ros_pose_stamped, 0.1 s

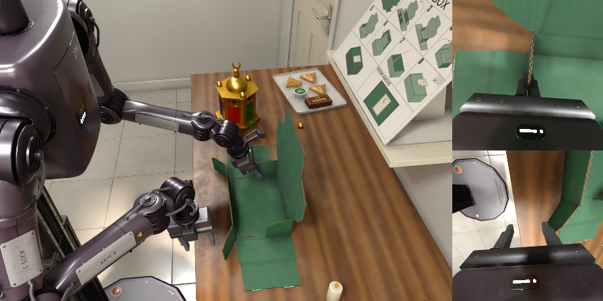R 327 -58 919, 17 0 -99, 99 0 17, 60. L 530 223 878, 49 -1 -87, 0 -100 0, 3. Base. Camera 382 -661 1796, 4 74 -67, 100 -8 -4
right_pose: {position: {x: 0.3272, y: -0.0584, z: 0.9189}, orientation: {x: 0.706, y: 0.703, z: 0.062, w: 0.060}}
right_gripper: {position: 0.0603}
left_pose: {position: {x: 0.5296, y: 0.2231, z: 0.8781}, orientation: {x: 0.968, y: -0.002, z: 0.251, w: 0.002}}
left_gripper: {position: 0.0027}
base: {forward: 0.0000, left: 0.0000, turn_left: 0.000}

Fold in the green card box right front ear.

right_pose: {position: {x: 0.3535, y: -0.0648, z: 0.9103}, orientation: {x: 0.706, y: 0.703, z: 0.062, w: 0.060}}
left_pose: {position: {x: 0.5274, y: 0.2244, z: 0.8664}, orientation: {x: 0.970, y: 0.000, z: 0.242, w: 0.001}}
left_gripper: {position: 0.0043}
base: {forward: -0.0001, left: 0.0000, turn_left: 0.000}
